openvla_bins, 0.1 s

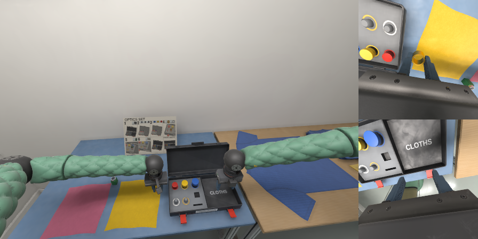R 233 343 677, 0 83 55, 99 -6 9, 66. L -116 380 729, 0 83 56, -99 6 -9, 29. Base. Camera 836, 0 -83 -55

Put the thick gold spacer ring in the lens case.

136 129 125 128 128 128 156 144 130 126 128 128 128 43 128 128 128
